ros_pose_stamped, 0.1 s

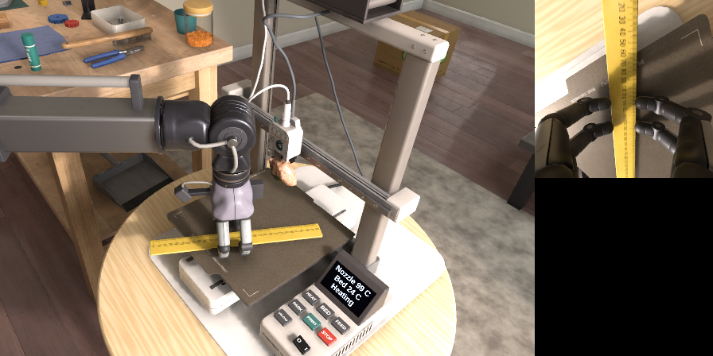R 555 715 0, 0 0 -100, -88 48 0, 28, tips 18 -23 130, 18 22 130, -18 22 130, -18 -22 130. Camera 1001 379 603, -57 53 -63, 64 77 6
pose: {position: {x: 0.5551, y: 0.7150, z: 0.0002}, orientation: {x: -0.512, y: 0.859, z: 0.001, w: 0.001}}
gripper: {position: 0.0281}
thumb: {thumb_x: 0.0185, thumb_y: -0.0226, thumb_z: 0.1299}
index: {index_x: 0.0184, index_y: 0.0215, index_z: 0.1296}
middle: {middle_x: -0.0184, middle_y: 0.0216, middle_z: 0.1298}
ring: {ring_x: -0.0184, ring_y: -0.0221, ring_z: 0.1302}

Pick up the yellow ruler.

pose: {position: {x: 0.5290, y: 0.7049, z: 0.0001}, orientation: {x: -0.442, y: 0.897, z: 0.000, w: 0.002}}
gripper: {position: 0.0134}
thumb: {thumb_x: 0.0185, thumb_y: -0.0200, thumb_z: 0.1285}
index: {index_x: 0.0184, index_y: 0.0171, index_z: 0.1277}
middle: {middle_x: -0.0184, middle_y: 0.0171, middle_z: 0.1279}
ring: {ring_x: -0.0184, ring_y: -0.0165, ring_z: 0.1281}
